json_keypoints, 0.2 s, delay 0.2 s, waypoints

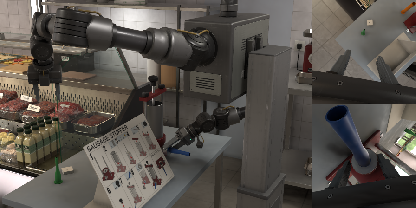R 375 -135 55, 64 48 -60, -8 82 57, 62. L 549 415 412, 24 -28 -93, -76 -65 0, 60. Base. Camera -588 1459 842, 52 -80 -29, -84 -54 0
{"right": {"points": [297.8, -192.4, 126.8, 378.6, -168.8, 31.9, 371.7, -101.4, 78.4]}, "left": {"points": [519.9, 448.5, 523.9, 518.7, 388.6, 412.5, 579.0, 440.6, 412.4]}, "base": [0.0, 0.0, 0.000]}

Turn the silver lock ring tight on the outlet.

{"right": {"points": [293.3, -143.9, 142.9, 379.0, -173.4, 54.1, 371.0, -91.6, 57.3]}, "left": {"points": [520.5, 449.3, 522.9, 518.9, 389.5, 411.6, 579.6, 441.0, 411.4]}}
